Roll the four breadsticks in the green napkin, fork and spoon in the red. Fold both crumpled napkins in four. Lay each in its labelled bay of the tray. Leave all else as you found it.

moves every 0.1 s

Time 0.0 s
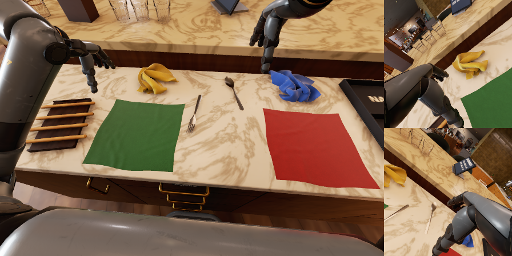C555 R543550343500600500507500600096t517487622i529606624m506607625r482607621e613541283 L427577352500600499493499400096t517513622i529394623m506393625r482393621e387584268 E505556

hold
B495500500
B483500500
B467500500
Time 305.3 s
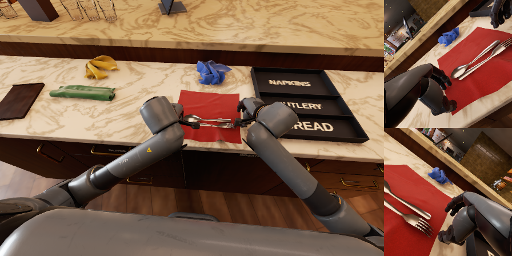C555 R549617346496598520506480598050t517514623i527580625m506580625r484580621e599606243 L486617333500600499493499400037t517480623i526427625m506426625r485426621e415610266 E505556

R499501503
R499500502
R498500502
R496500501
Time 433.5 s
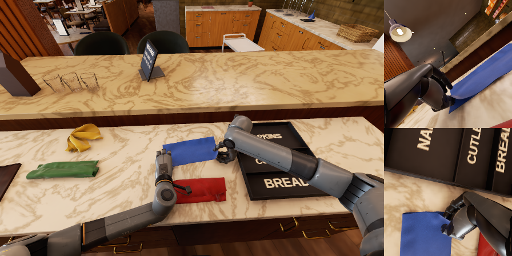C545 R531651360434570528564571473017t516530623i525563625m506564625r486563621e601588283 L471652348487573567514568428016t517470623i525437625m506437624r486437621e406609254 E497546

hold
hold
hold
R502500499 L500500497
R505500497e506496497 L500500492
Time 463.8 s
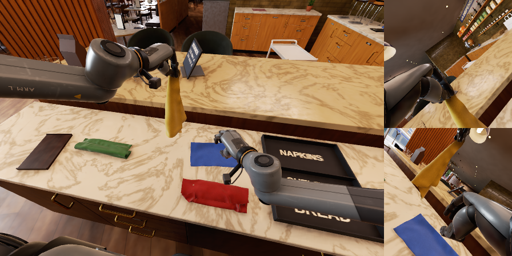C545 R527616341485588545473452583026t516525623i525568625m506568625r485568621e620565260 L484556367526583550462556427000t512453622i523455623m506443627r488456619e395507269 E512546

hold
hold
hold
hold
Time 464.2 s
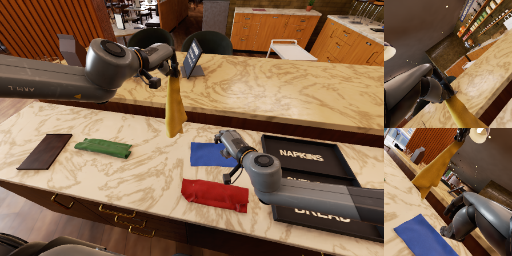C545 R527616341485588545473452583026t516525623i525568625m506568625r485568621e620565260 L484556367526583550462556427000t512453622i523455623m506443627r488456619e396507269 E512546

hold
hold
hold
hold
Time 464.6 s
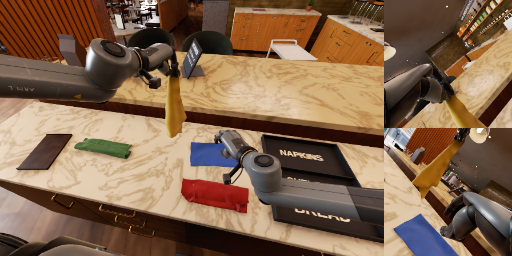C545 R527616341485588545473452583026t516525623i525568625m506568625r485568621e620565260 L484556367526583550462556427000t512453622i523455623m506443627r488456619e396507269 E512546

hold
hold
hold
hold
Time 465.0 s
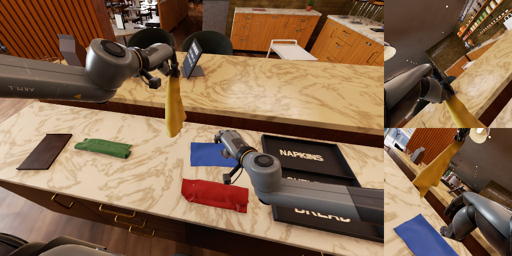C545 R527616341485588545473452583026t516525623i525568625m506568625r485568621e620565260 L484556367526583550462556427000t512453622i523455623m506443627r488456619e396507269 E512546

hold
hold
hold
hold
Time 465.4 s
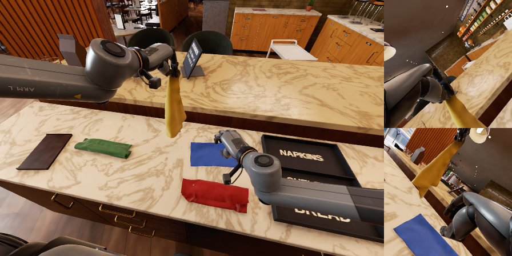C545 R527616341485588545473452583026t516525623i525568625m506568625r485568621e620565260 L484556367526583550462556427000t512453622i523455623m506443627r488456619e396507269 E512546

hold
hold
hold
hold
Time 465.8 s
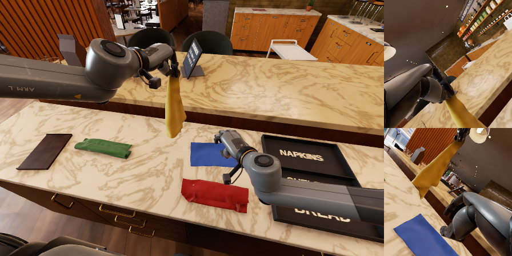C545 R527616341485588545473452583026t516525623i525568625m506568625r485568621e620565260 L484556367526583550462556427000t512453622i523455623m506443627r488456619e396507269 E512546

hold
hold
hold
hold
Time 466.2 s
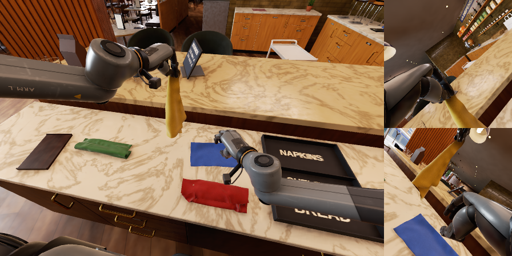C545 R527616341485588545473452583026t516525623i525568625m506568625r485568621e620565260 L484556367526583550462556427000t512453622i523455623m506443627r488456619e396507269 E512546

hold
hold
hold
hold
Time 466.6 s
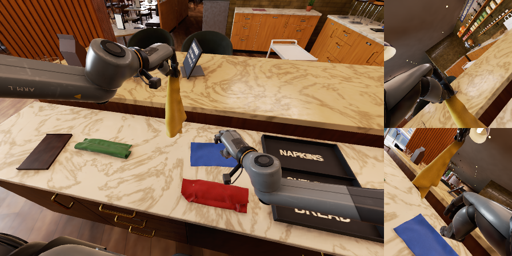C545 R527616341485588545473452583026t516525623i525568625m506568625r485568621e620565260 L484556367526583550462556427000t512453622i523455623m506443627r488456619e396507269 E512546

hold
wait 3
L500500500499498499500
L500500501497496497500
L501499500495493496500e511488498
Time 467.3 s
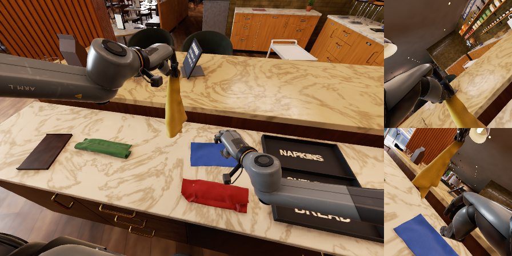C545 R527616341485588545473452583026t516525623i525568625m506568625r485568621e620565260 L484556367527583548467555423000t512453622i523455623m506443627r488456619e396506269 E511546

L502499500494491495500
L502499500494490494500
L501500500493489494500e509492500
L501499500492489494500e508494501
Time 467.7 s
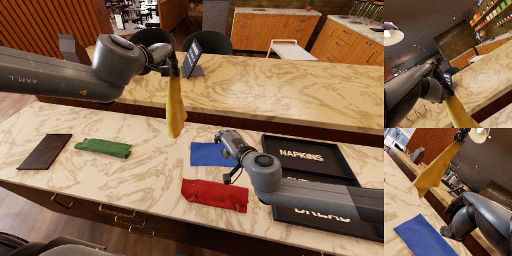C545 R527615341485588545473452583026t516525623i525568625m506568625r485568621e620565261 L484556367527586544484549414000t512453622i523455623m506443627r488456619e401501269 E511546

L501500500492489494500e507495502
L501500500492488494500e506497503
L501500500492488494500
L501500500493489494500e505498504
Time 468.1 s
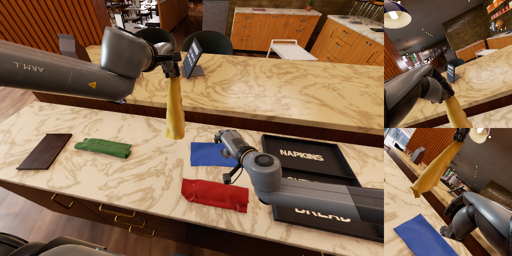C545 R527615341485588545473452583026t516525623i525568625m506568625r485568621e620565260 L485556367528588538504539408000t512453622i523455623m506443627r488456619e404499270 E512546

L501499500493489493500e502501506
L500499500492488493500e503501506
L500499501493489494500e504501506
L501500501493489494500e504501507
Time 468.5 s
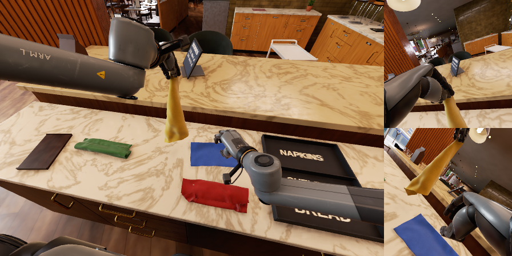C545 R527615341485588545473452583026t516525623i525568625m506568625r485568621e620565260 L485556367531589534520529406000t512453622i523455623m506444627r488456619e405499272 E512546

L501500500492489494500e504501508
L501499500492489494500e503502508
L501499500493488493500e503503508
L501500500493488493500e504503508
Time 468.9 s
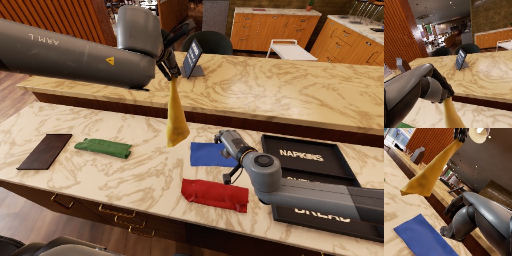C545 R527616341485588545473452583026t516525623i525568625m506568625r485568621e620565261 L485556367535589530539515409000t512452622i523455623m506444627r488456619e406500276 E512546

L501500500492489494500e504503507
L501499501492489494500
L501500500492489494500e505500506
L500500500492489494500e503503508
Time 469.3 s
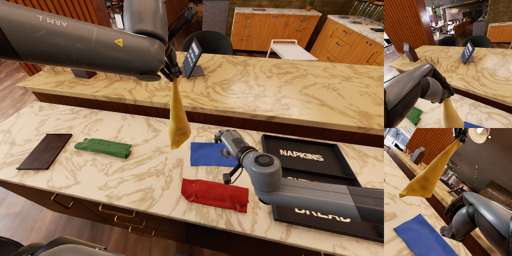C545 R527615341485588545473452583026t516525623i525568625m506568625r485568621e620565260 L486556367539589525556498417000t512452622i523455623m506444627r488456619e409501279 E512546

L500500500492489493500
L500500500493489493500
L501499500493489494500e506501506
L501500500492489494500
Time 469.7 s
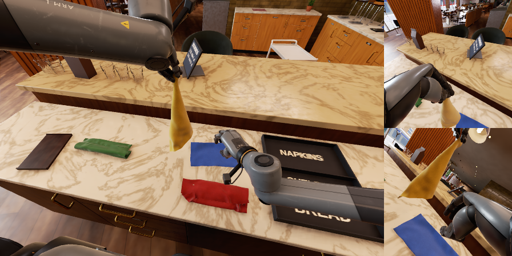C545 R527615341485588545473452583026t516525623i525568625m506568625r485568621e620565261 L486556367544587522568483429000t512452622i523455623m506444627r488456619e411501281 E512546

L500500500492489494500e504502507
L500500500492489494500
L500500500492488493500
L501500500492488493500
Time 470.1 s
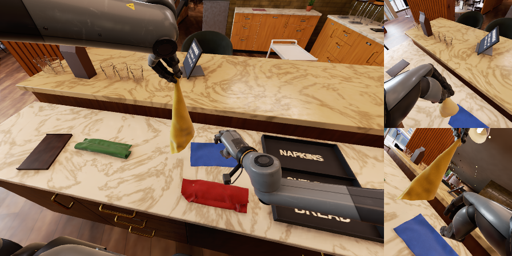C545 R527616341485588545473452583026t516525623i525568625m506568625r485568621e620565260 L487556367550584520577468445000t512452622i523455623m506444627r488456619e413502284 E512546

L501500500492489494500
L501500500492489494500
L500500500492489493500
L500500500492489494500e502504504
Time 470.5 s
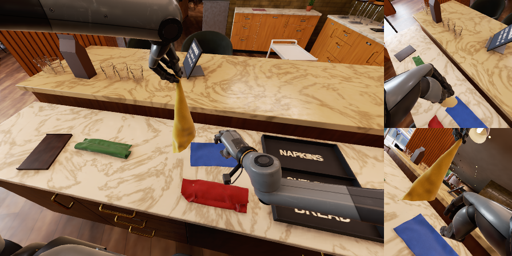C545 R527616341485588545473452583026t516525623i525568625m506568625r485568621e620565261 L487556367554582519580456460000t513452622i523455623m506444627r488456619e415501285 E512546

L500500499493489494500
L500500500493489494500e499507507
L500500500492489493500e498509509
L500501500492489493500e499509508
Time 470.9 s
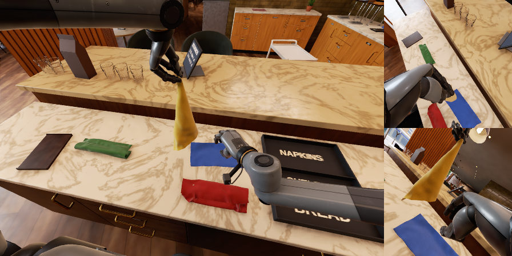C545 R527616341485588545473452583026t516525623i525568625m506568625r485568621e620565261 L487556367559578520580443482000t513452622i523455623m506444627r488456619e415504288 E512546

L500500500492489493500e499509507
L501500499492489493500
L501500499492489494500e499508506
L501500499492489494500
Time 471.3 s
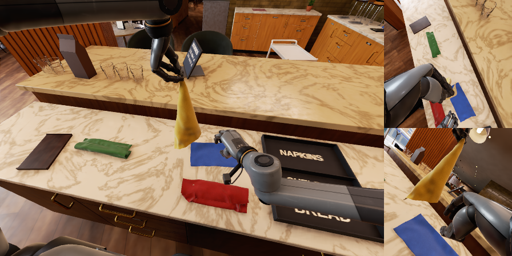C545 R527615341485588545473452583026t516525623i525568625m506568625r485568621e620565261 L488556366563574521576435502000t513452622i523455623m506443627r488456619e415507291 E512546

L500501500492489493500e498509506
L500500500493489494500
L500501500493490494500e499507504
L501500499495493495500
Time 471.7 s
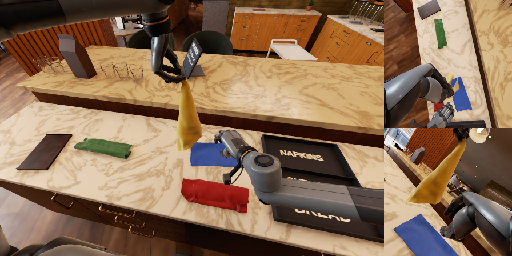C545 R527615341485588545473452583026t516525623i525568625m506568625r485568621e620565260 L489556366567570524567429520000t513452622i523455623m506443627r488456619e415510293 E512546

L500500500497495497500
hold
L500500499
L500500499499500500500
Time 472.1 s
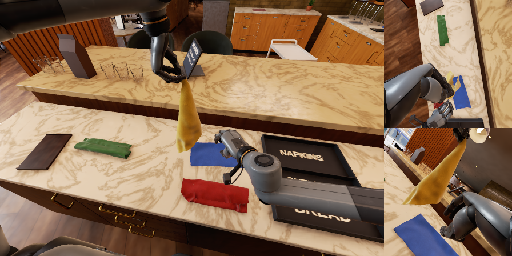C545 R527615341485588545473452583026t516525623i525568625m506568625r485568621e620565261 L488556366567570525566428524000t513452622i523455623m506443627r488456619e414511293 E512546

hold
hold
hold
hold
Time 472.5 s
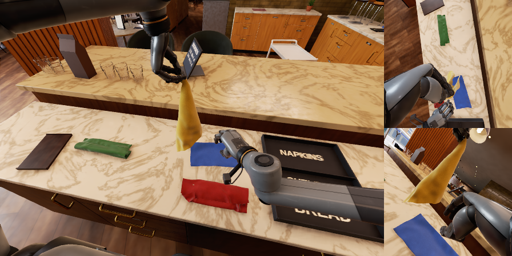C545 R527615341485588545473452583026t516525623i525568625m506568625r485568621e620565260 L488556366567570524566428524000t513452622i523455623m506443627r488456619e415511293 E512546

hold
hold
hold
hold
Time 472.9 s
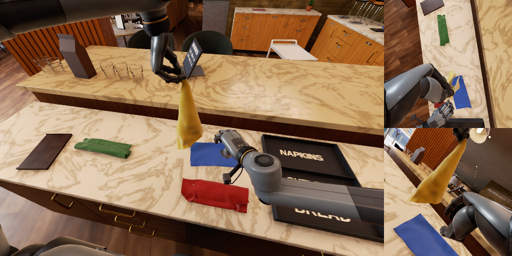C545 R527615341485588545473452583026t516525623i525568625m506568625r485568621e620565260 L488556366567570524566428524000t513452622i523455623m506443627r488456619e415511293 E512546

hold
hold
hold
hold
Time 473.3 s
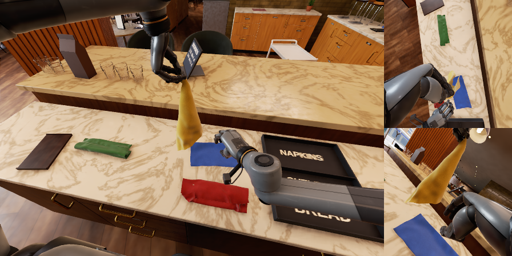C545 R527615341485588545473452583026t516525623i525568625m506568625r485568621e620565260 L488556366567570524566428524000t513452622i523455623m506443627r488456619e415511293 E512546

hold
hold
hold
hold
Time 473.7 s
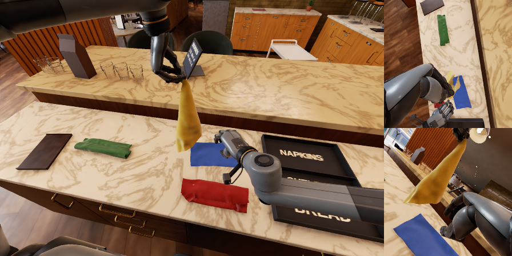C545 R527615341485588545473452583026t516525623i525568625m506568625r485568621e620565260 L488556366567570524566428524000t513452622i523455623m506443627r488456619e415511293 E512546

hold
hold
hold
hold
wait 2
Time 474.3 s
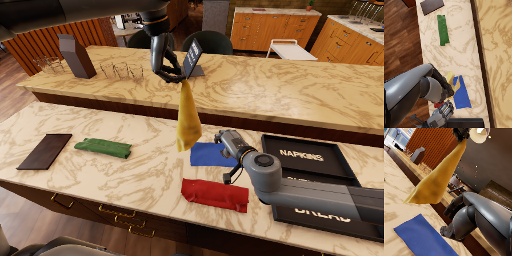C545 R527615341485588545473452583026t516525623i525568625m506568625r485568621e620565260 L488556366567570524566428524000t513452622i523455623m506443627r488456619e415511293 E512546

hold
hold
hold
hold
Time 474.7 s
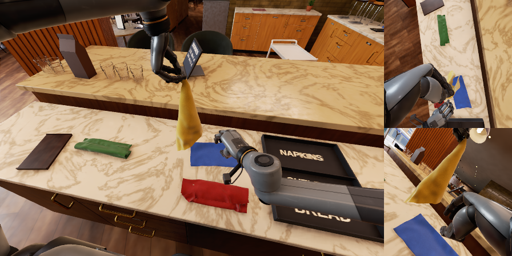C545 R527615341485588545473452583026t516525623i525568625m506568625r485568621e620565260 L488556366567570524566428524000t513452622i523455623m506443627r488456619e415511293 E512546

hold
hold
hold
R500500500499500501500 L500500500502502501500
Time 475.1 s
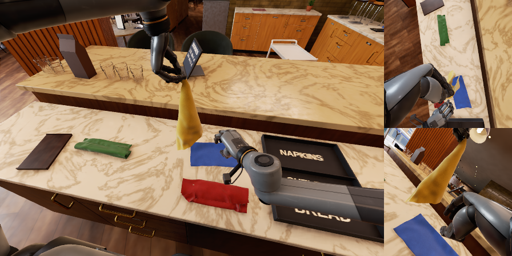C545 R527615341485588545473452584026t516525623i525568625m506568625r485568621e620565260 L488556366567570524566429524000t513452622i523455623m506443627r488456619e415511293 E512546

R500499500498501503500 L500500500503504502500
R501499500497502504500 L500499500505506504500
R501499500496502505500 L500499500506509505500
R500498501496502506500 L501499500507510506500
